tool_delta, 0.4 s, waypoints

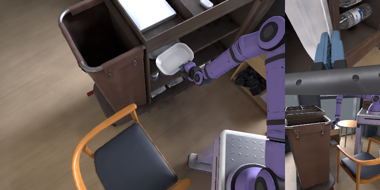R 180 1032 615, -42 59 69, 36 80 -47, 3. Camera 1792, -5 92 40, 100 5 0

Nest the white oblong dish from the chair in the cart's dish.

R501436561503510507497
